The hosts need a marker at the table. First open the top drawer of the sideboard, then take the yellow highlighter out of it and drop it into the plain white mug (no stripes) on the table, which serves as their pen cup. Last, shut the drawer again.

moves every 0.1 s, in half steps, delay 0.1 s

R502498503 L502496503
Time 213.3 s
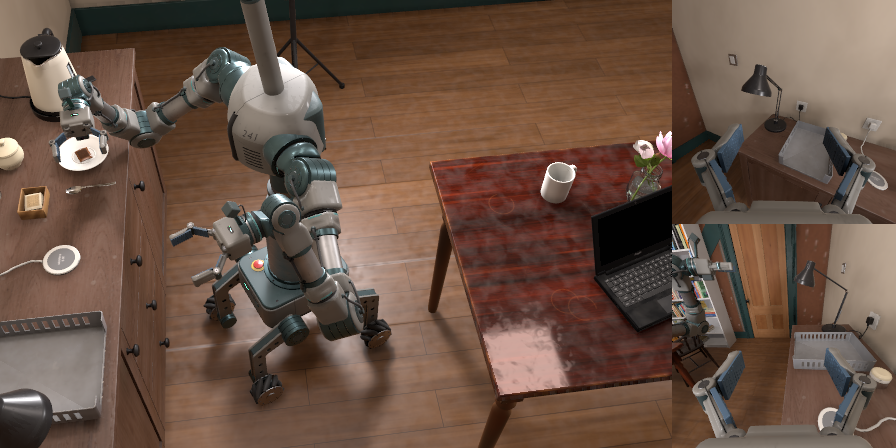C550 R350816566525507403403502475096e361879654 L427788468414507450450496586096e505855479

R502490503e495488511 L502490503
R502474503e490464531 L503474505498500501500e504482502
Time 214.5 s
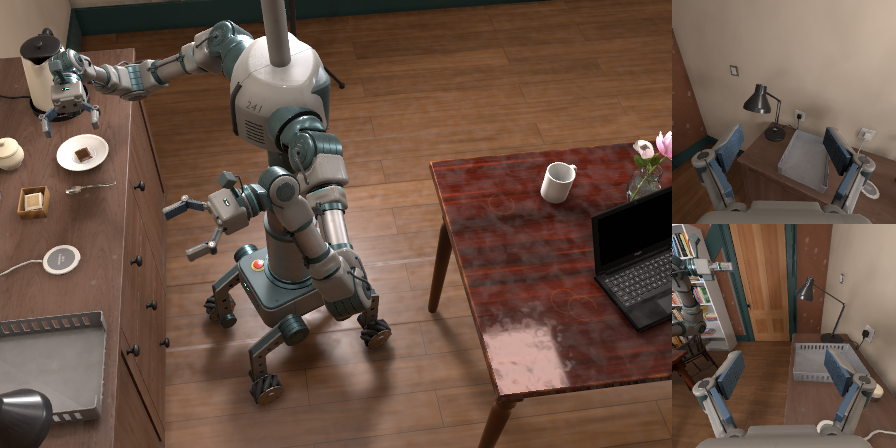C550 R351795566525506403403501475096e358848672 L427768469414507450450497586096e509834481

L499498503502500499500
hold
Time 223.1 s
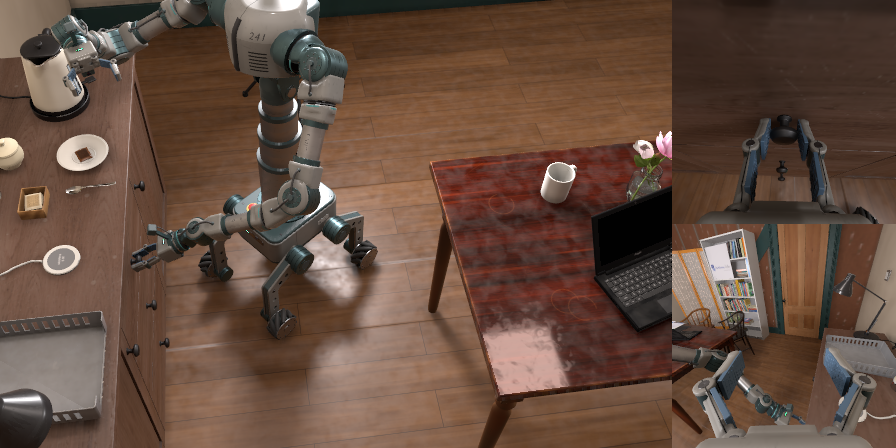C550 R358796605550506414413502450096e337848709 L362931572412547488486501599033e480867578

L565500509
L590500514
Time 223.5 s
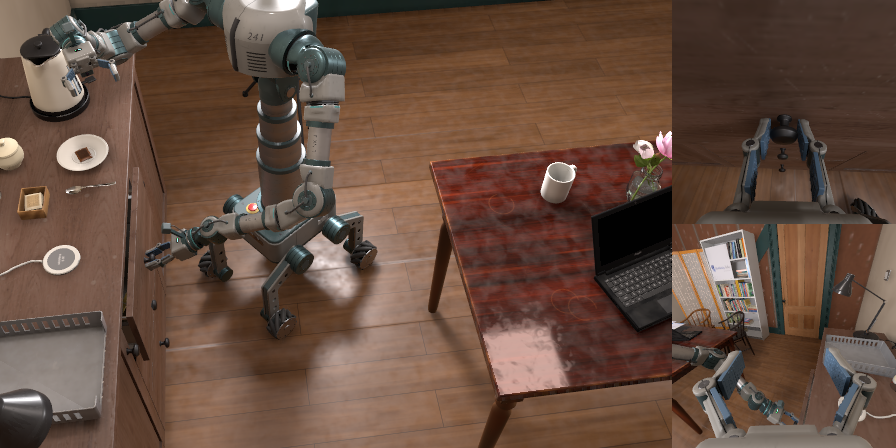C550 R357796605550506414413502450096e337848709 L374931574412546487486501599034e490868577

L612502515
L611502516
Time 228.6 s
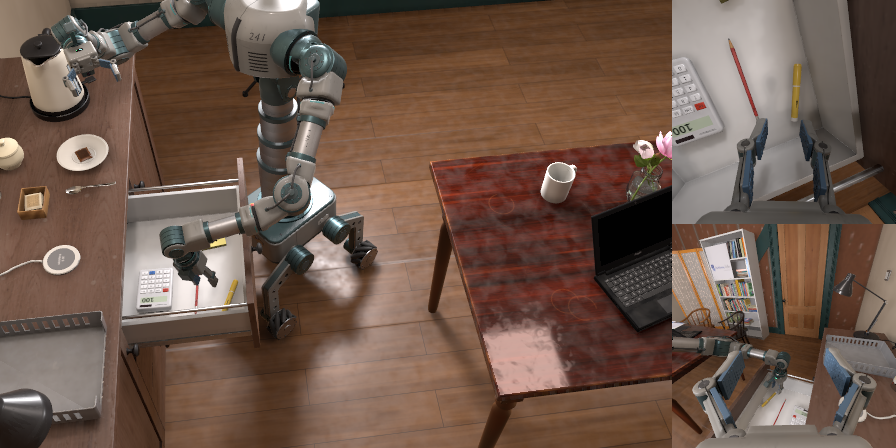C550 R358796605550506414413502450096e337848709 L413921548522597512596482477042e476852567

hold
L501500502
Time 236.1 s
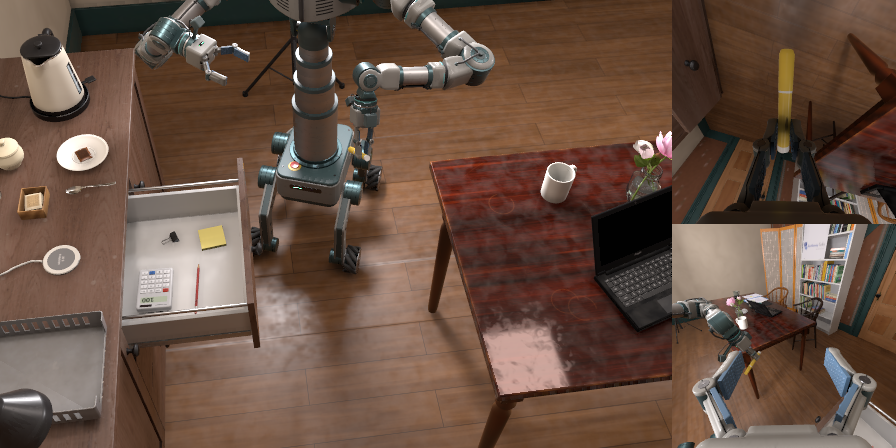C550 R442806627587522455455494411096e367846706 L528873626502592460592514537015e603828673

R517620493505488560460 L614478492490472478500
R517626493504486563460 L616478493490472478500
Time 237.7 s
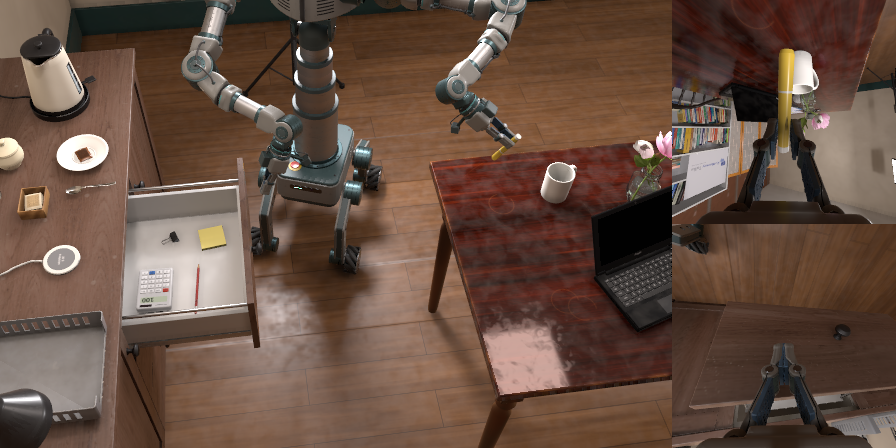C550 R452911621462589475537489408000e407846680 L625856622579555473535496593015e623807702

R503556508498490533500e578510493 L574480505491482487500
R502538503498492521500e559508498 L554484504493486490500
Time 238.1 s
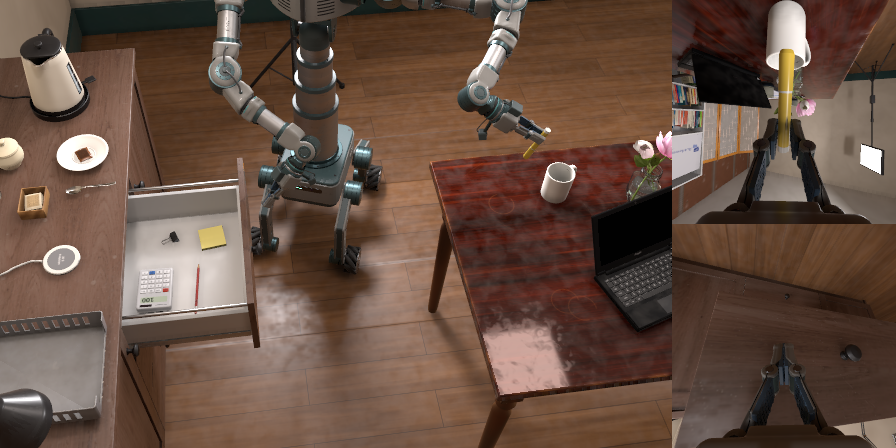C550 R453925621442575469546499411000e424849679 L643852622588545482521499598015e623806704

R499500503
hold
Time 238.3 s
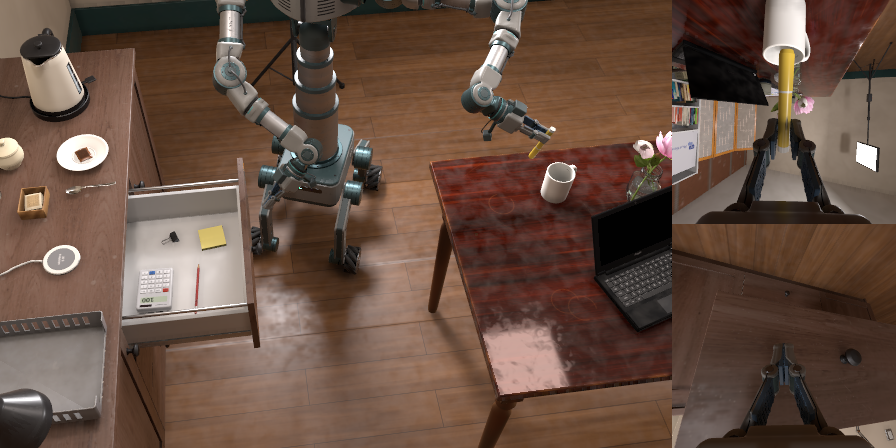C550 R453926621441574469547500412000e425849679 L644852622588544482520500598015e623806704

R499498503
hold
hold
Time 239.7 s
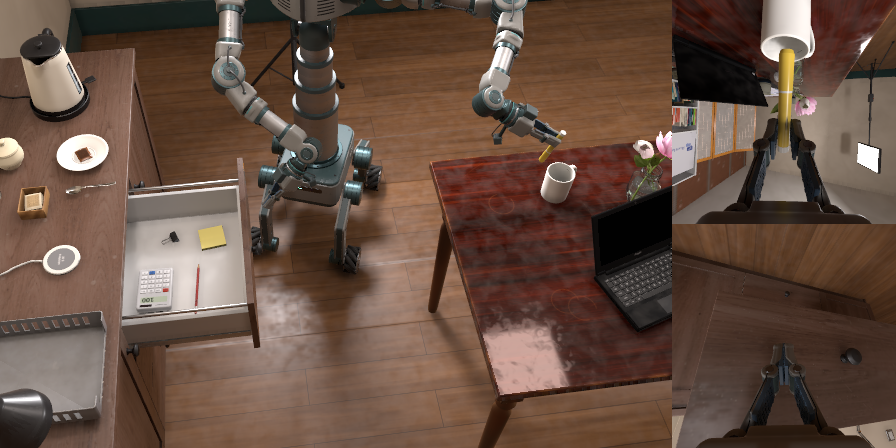C550 R453926622441575469547500412000e424849679 L655854619588544482520500598015e623806704

L561512487
L548524491
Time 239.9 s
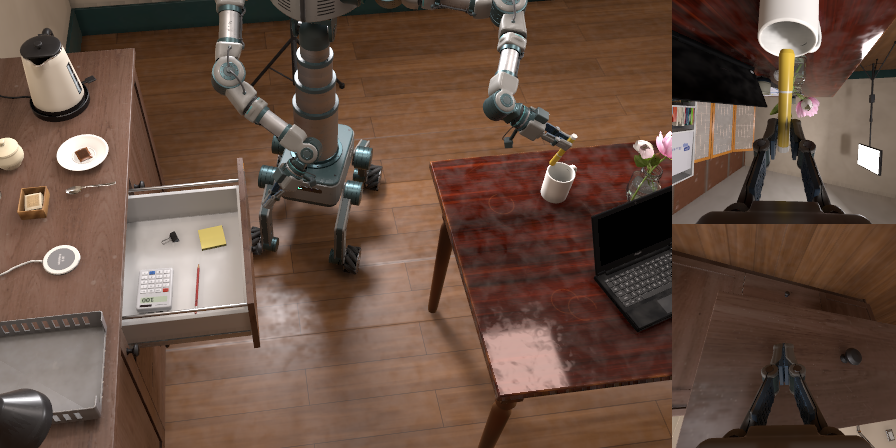C550 R453926622441575469547500412000e424849679 L661855618588544482520500598015e623806703

L528538495
L509546499
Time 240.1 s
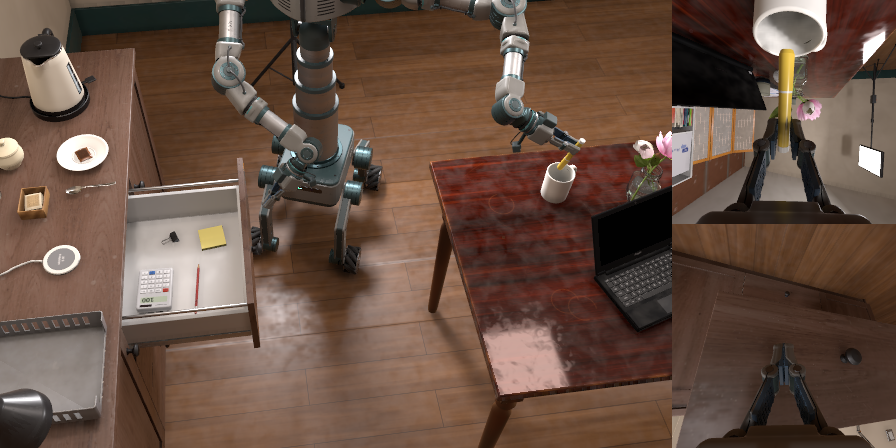C550 R453926622441575469547500412000e424849679 L666860616588544482520501598015e622808702

L497550502500500500500
L491550504
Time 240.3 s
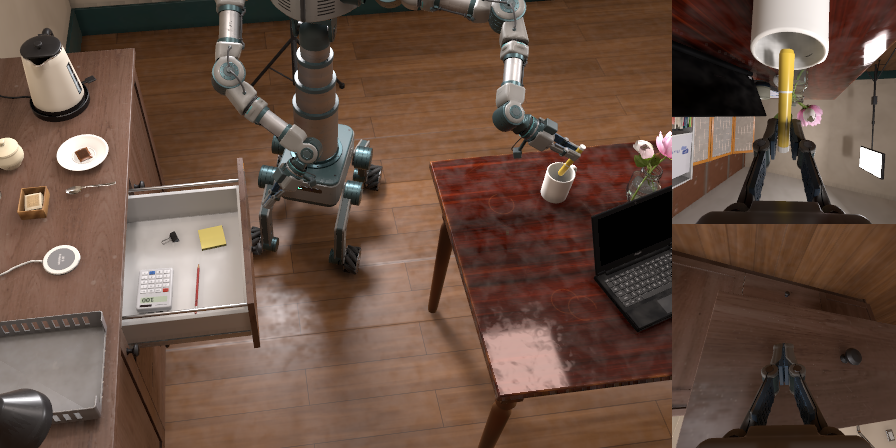C550 R453926622441575469547500412000e424849679 L666866616588544482520501598015e622810700

L492548503
L492540503
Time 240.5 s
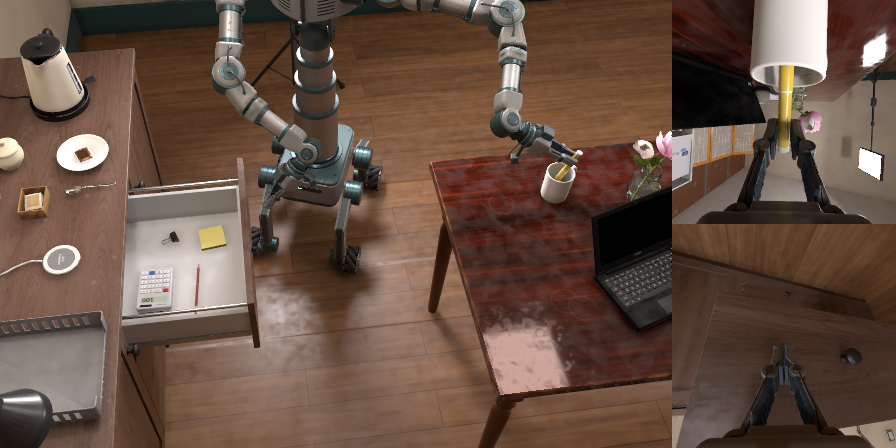C550 R453926622441575469547500412000e424849679 L666871617588544482520500598015e622812699

L495528503500500500533
L495514503
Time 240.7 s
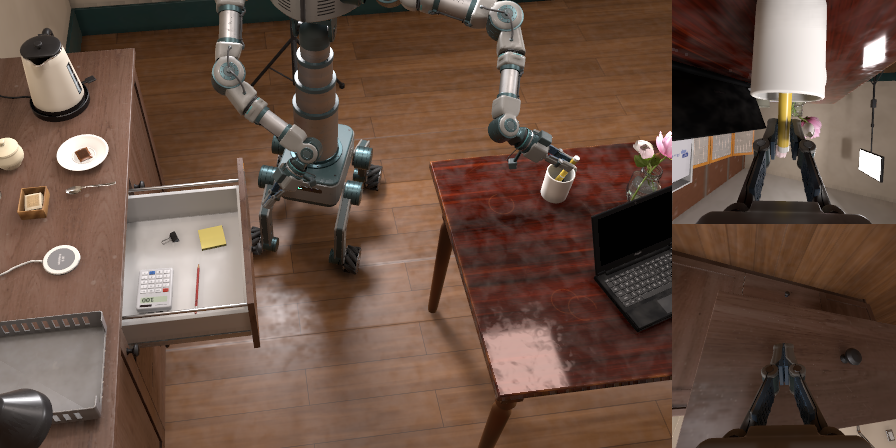C550 R453926622441575469547500412000e424849679 L665876616588544482520500598015e621814697

hold
hold
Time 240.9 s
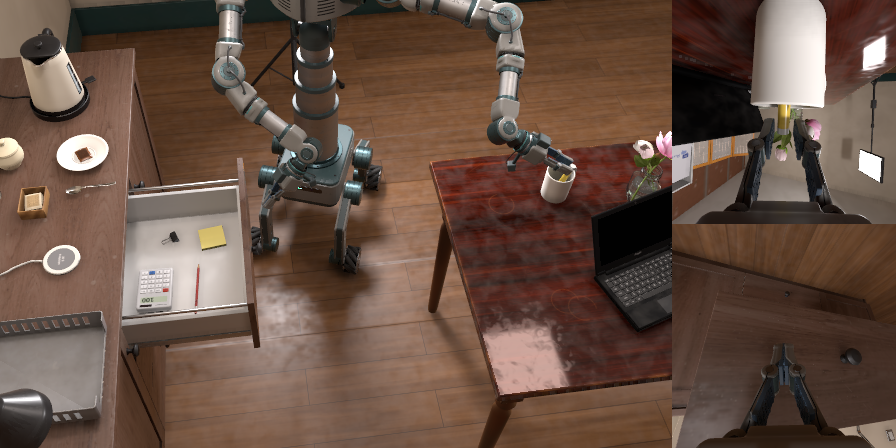C550 R453926622441575469547500412000e424849679 L665877617588544482520500598042e621815697

hold
hold
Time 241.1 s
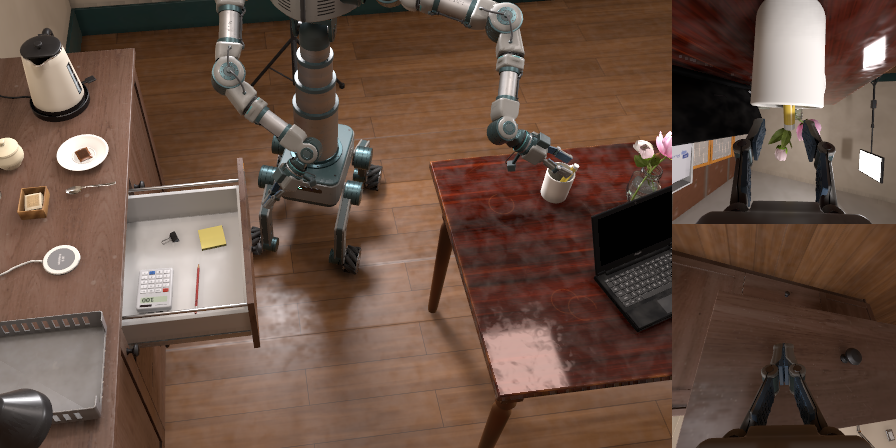C550 R453926622441575469547500412000e424849679 L665877617588544482520500598048e621815697

hold
hold
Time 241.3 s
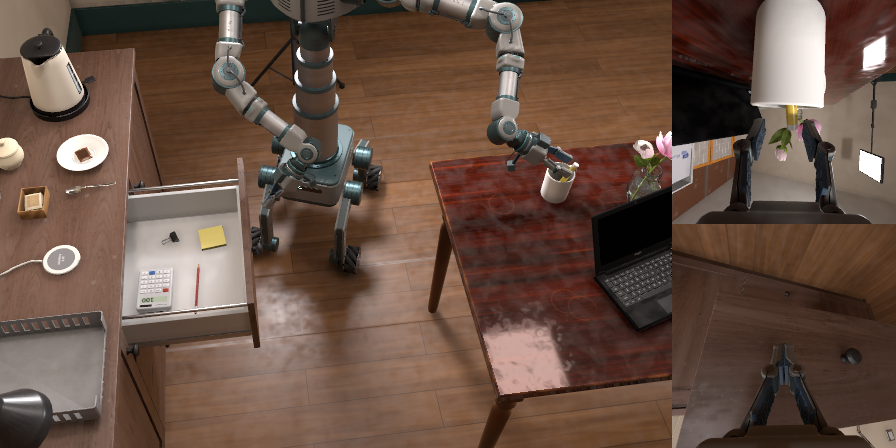C550 R453926622441575469547500412000e424849679 L665877617588544482520500598048e621815697

hold
L499494503
hold
L499494503
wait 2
R477498499 L478486508
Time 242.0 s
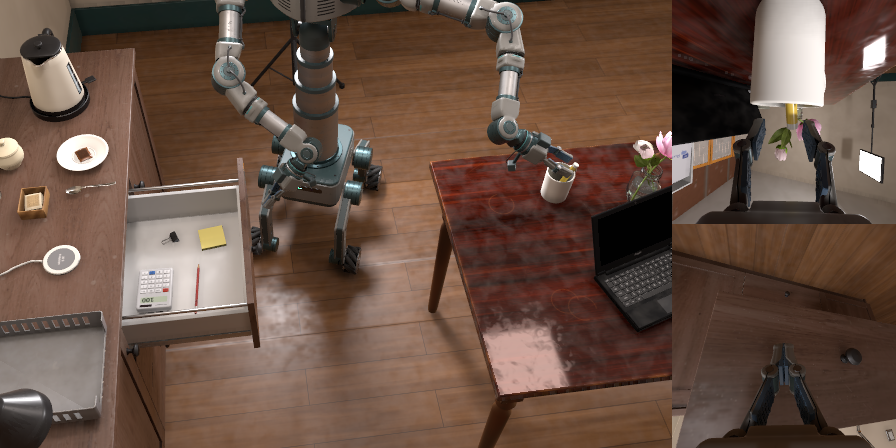C550 R453926622441575469547500412000e424849679 L665877617588544482520500598048e621814697

R456498496498500501500 L457474512
R447498498 L434464517501500504500
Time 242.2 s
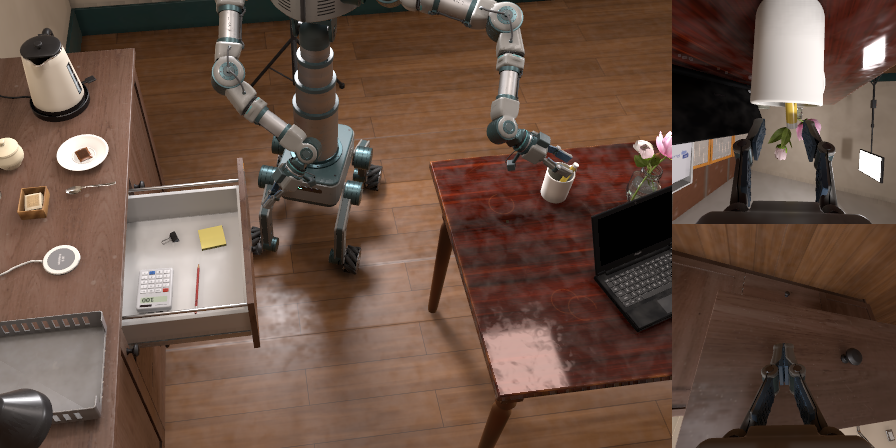C550 R451926621441575469547500412000e423849679 L664876617588544482520500598048e621814698

R452498497500500500500 L420460519502500513503
R452498497 L420464519506498523500
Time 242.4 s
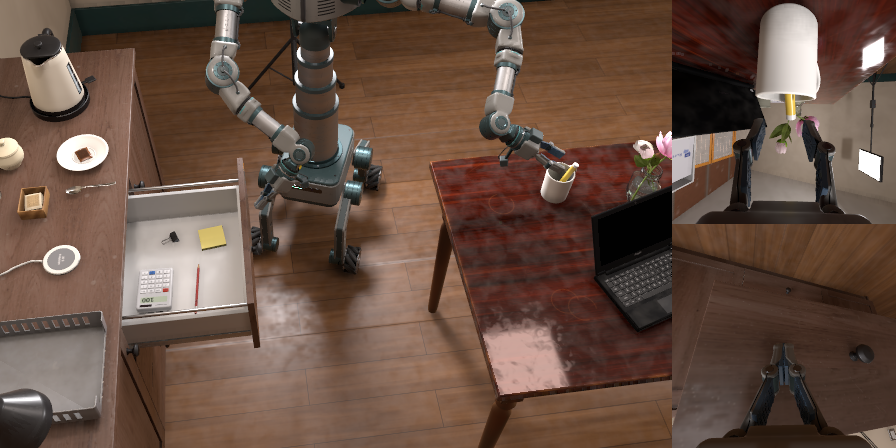C550 R445926621441574468547500412000e416848679 L655872619587546482520501598048e622810700

R449496496 L431474516509498530505
R418496494 L440480515507500534500
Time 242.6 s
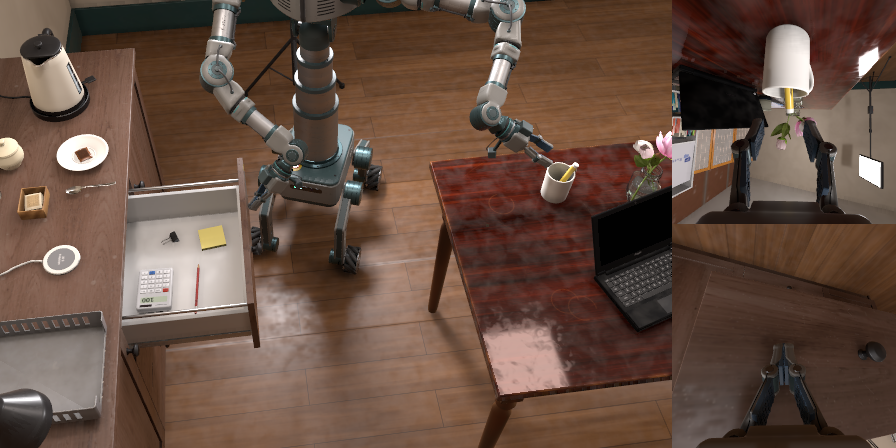C550 R442926620442575468548499412000e413847679 L647869621582555483520500598053e623808702

R390496488 L443478513507500534500
R374496487 L439476513508500536500
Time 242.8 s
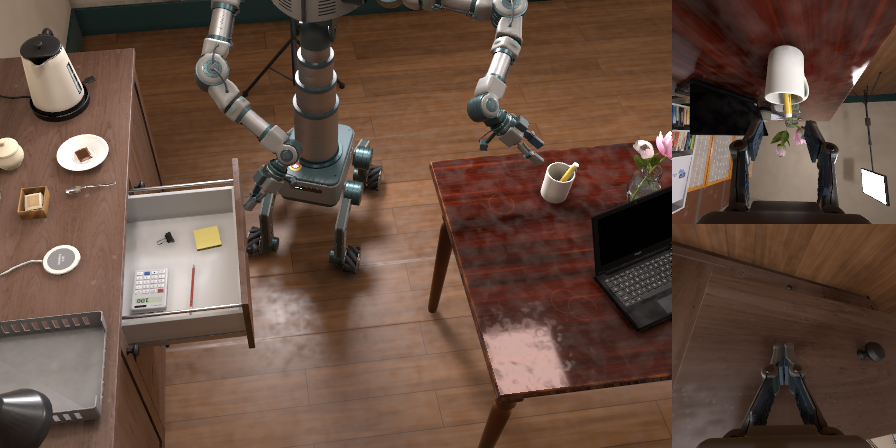C550 R434926619442575468548500412000e406846680 L641867622574565484520501598053e623806703

R373496488 L439476513508498536504
R376496489 L441478514507498534500
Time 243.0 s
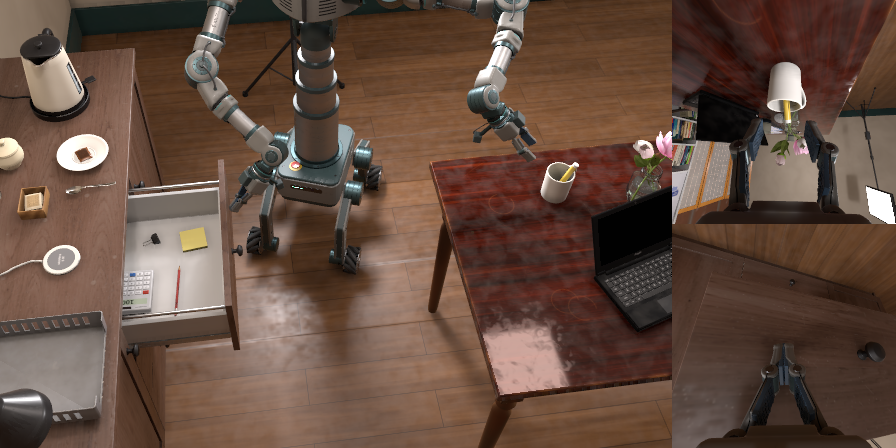C550 R422926617442575468548500412000e398844681 L635865623565575486520500598055e623804704

R378496489 L443480513507500534500
R378496489 L447480512508502533500
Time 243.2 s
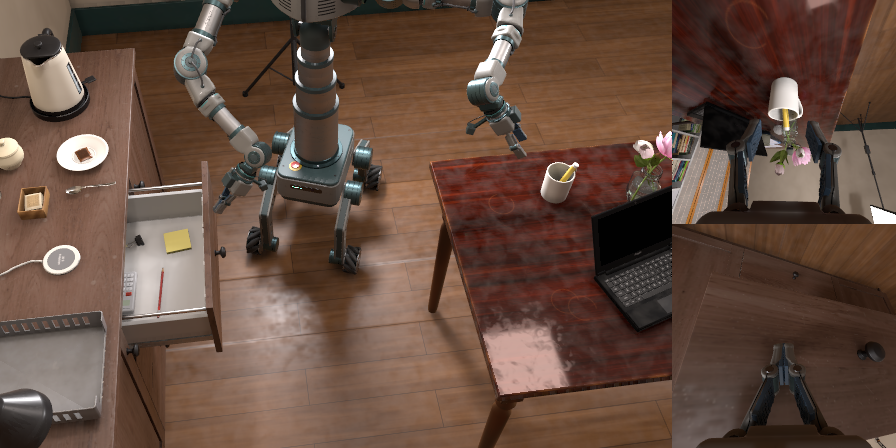C550 R411926616442575468548500412000e392842683 L629863624555583489519501598057e623803705

R379496491 L456482511508500529503
R377494490 L465486509505500521500
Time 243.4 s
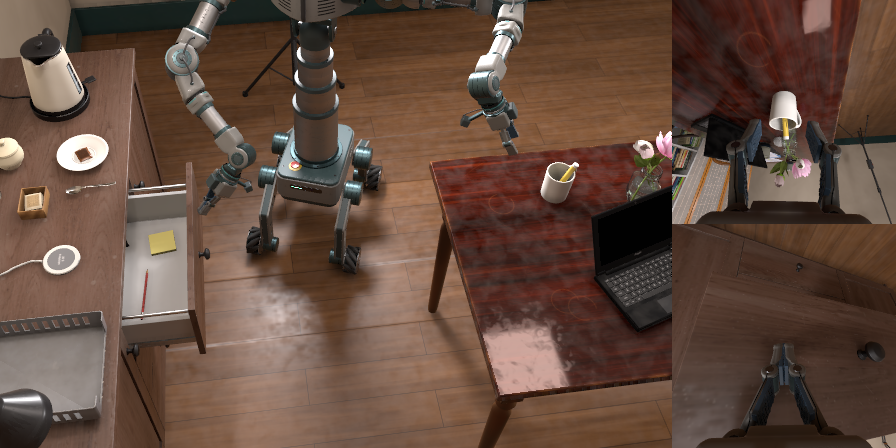C550 R399926614442575468548500412000e387841686 L623862625545589491520500598059e624803706

R377494490 L476490507503500515500
R378494489 L486492505
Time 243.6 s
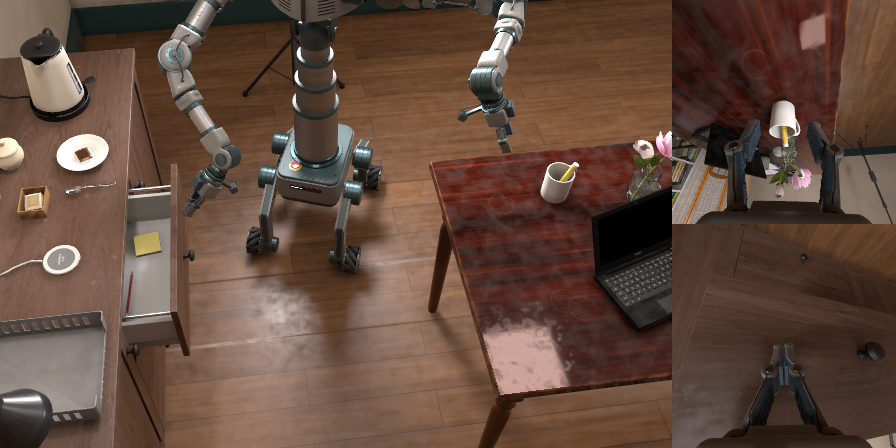C550 R388926613442575468548500412000e382840688 L620861626539592492520500598060e624802706

R384494490 L494494502
R401494493
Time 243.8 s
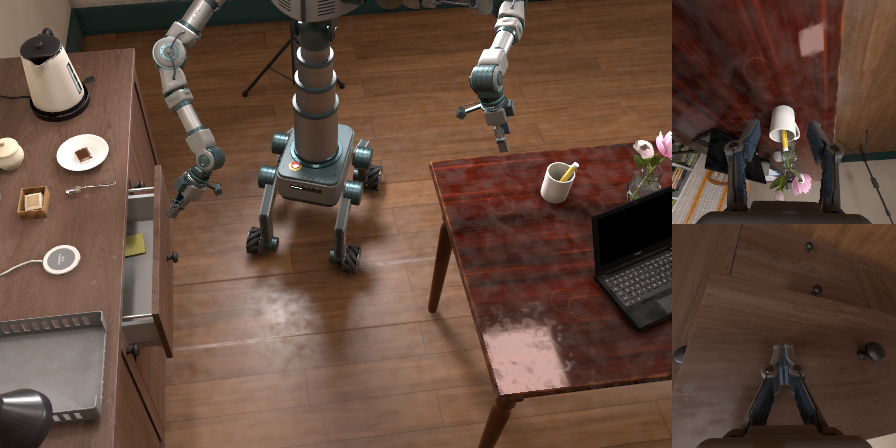C550 R376926611442575468548500412000e380839689 L620860626537592492520500598060e624803706

R419494495
R440494498
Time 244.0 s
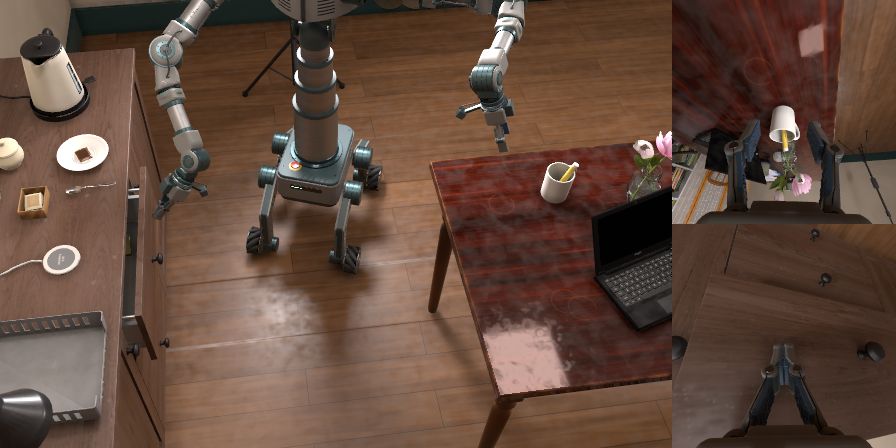C550 R368926610442575469547500412000e378839690 L619860626537593493520500598060e624803706

R452494501
R460494501
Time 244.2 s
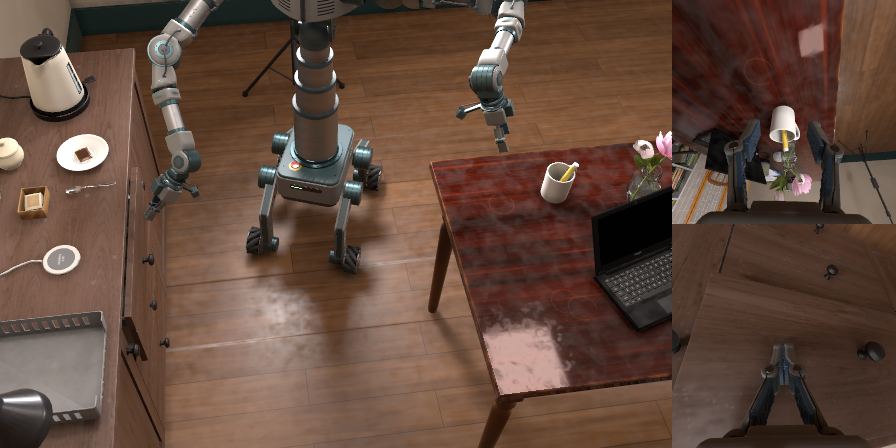C550 R364926609442575469548500412000e378839691 L619860626537593493520500598060e624803706

R457494501498504504500
R458494502
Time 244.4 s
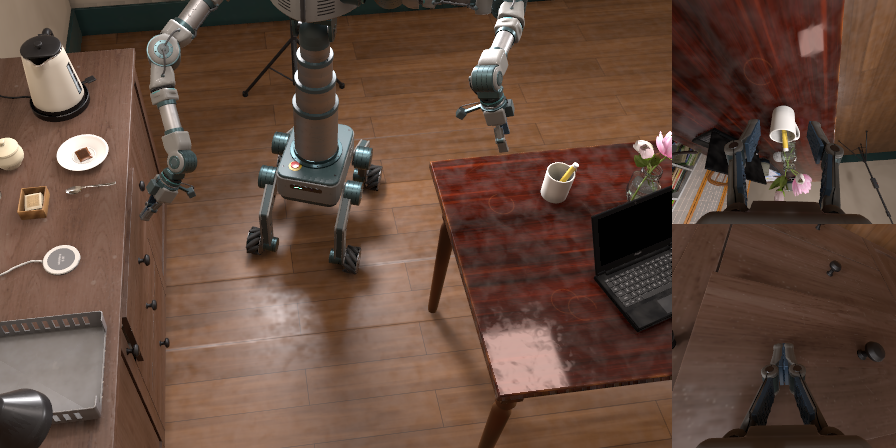C550 R361926609442575469547500412000e377839691 L620861626537593493520500598060e624803706

R462494502
R471494503
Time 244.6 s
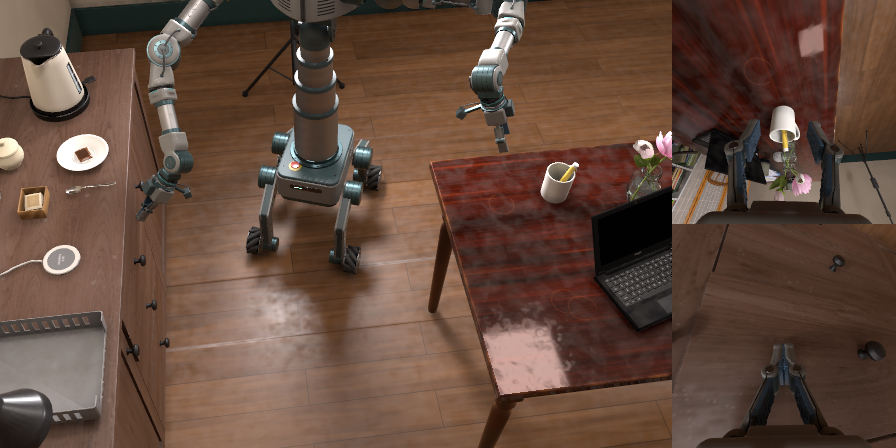C550 R359926609442575468547499412000e377839691 L620861626537593493520500598060e624803706

R485494506
R507494507
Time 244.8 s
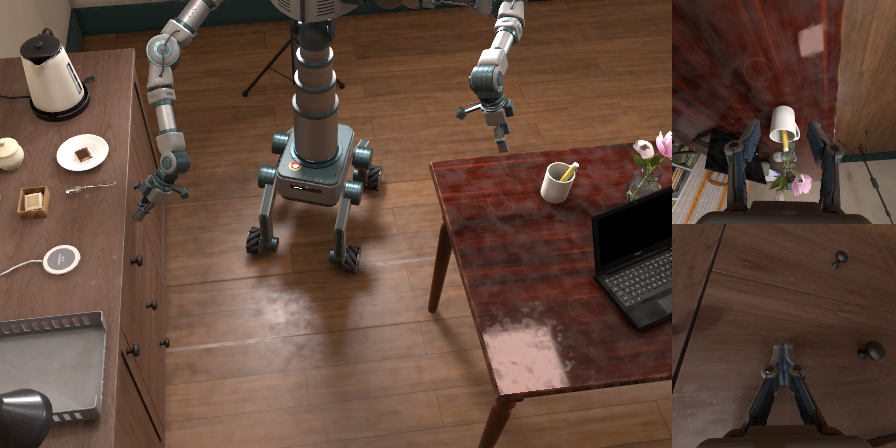C550 R357926608442575468547499412000e377839691 L619861626537593493520500598060e624803706

R533494509499502503513
R568494511
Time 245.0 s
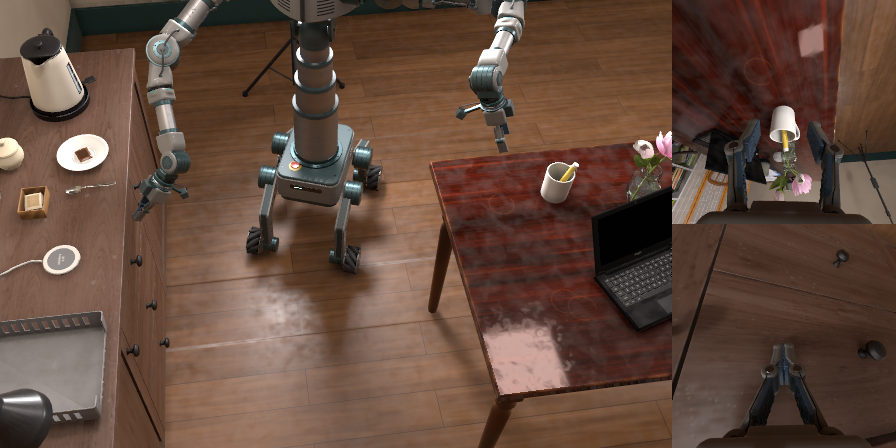C550 R357926609441574469546500411000e377839691 L619860626537593493520500598060e624802706

R588490512501500502535
R596484512
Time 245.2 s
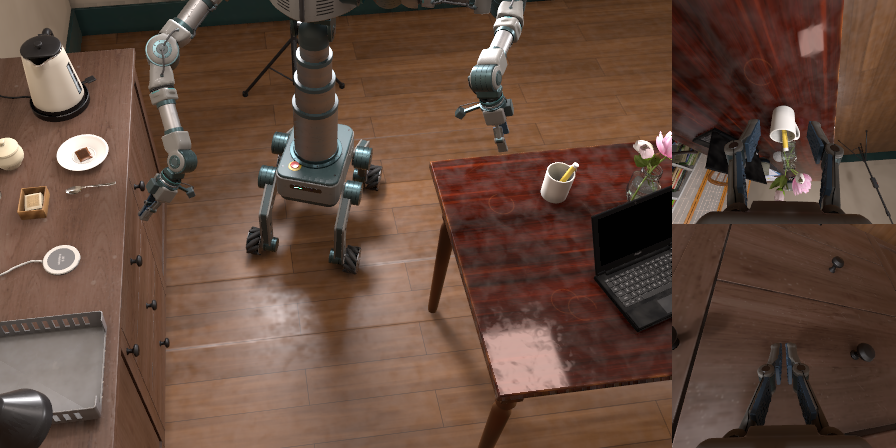C550 R366925610441574469546500411017e378838690 L619860626537592493520500598060e624803706

R598482512500500500529
R594482510
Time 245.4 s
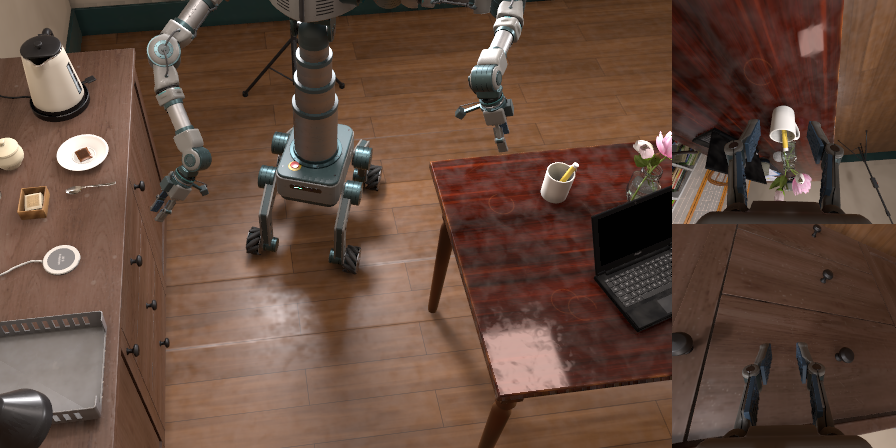C550 R377924612440574469547500411037e380838688 L619860626537592493520500598060e624803706

R580484510500500500517
R562488508
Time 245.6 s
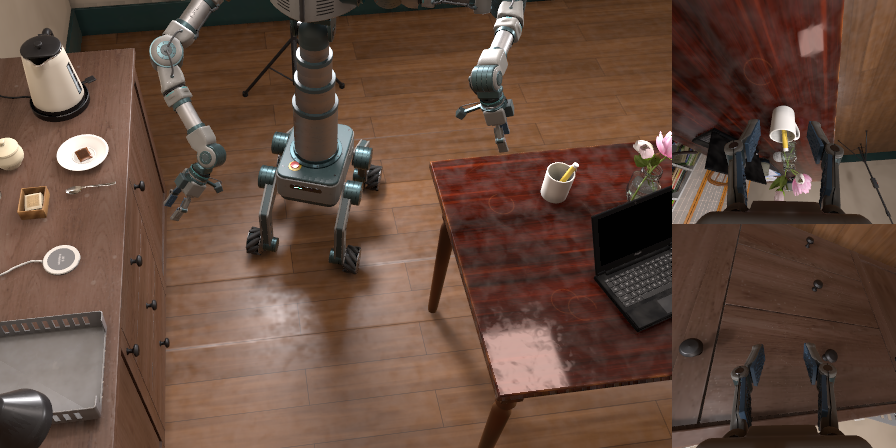C550 R385922613440574468547500412053e381838688 L619861626537593493520500598060e624803706

R539492507
R519496504
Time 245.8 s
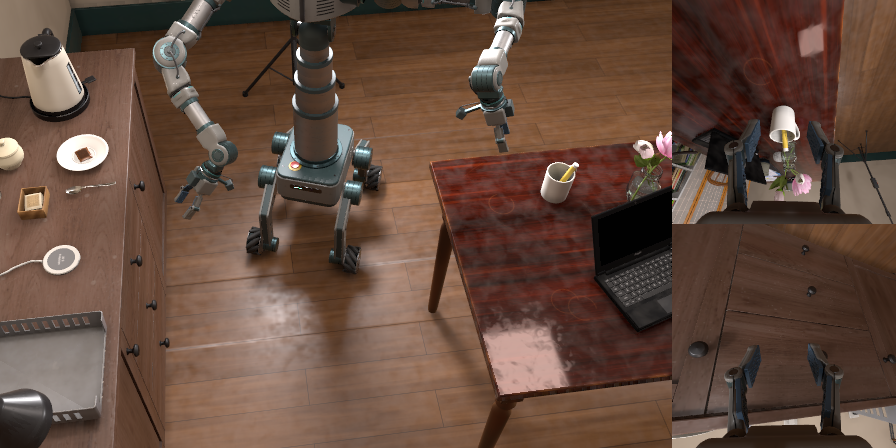C550 R393921614440574468547500412060e384838686 L620861626537593493520500598060e624803706

hold
hold
